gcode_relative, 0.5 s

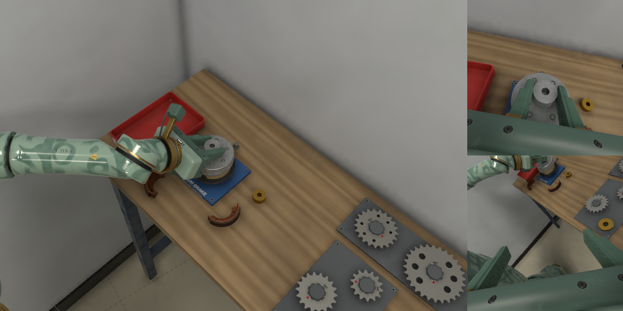R 392 -57 1081, 16 77 -62, 87 -41 -29, 110. L 600 414 921, 83 5 -55, 7 -100 1, 33. Camera 279 -40 1673, 37 44 -82, 79 -61 3

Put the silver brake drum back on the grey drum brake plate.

T2 G91 G1 X-0.5 Y-0.4 Z-17.8 A0.0 B0.0 C0.0 S23.2
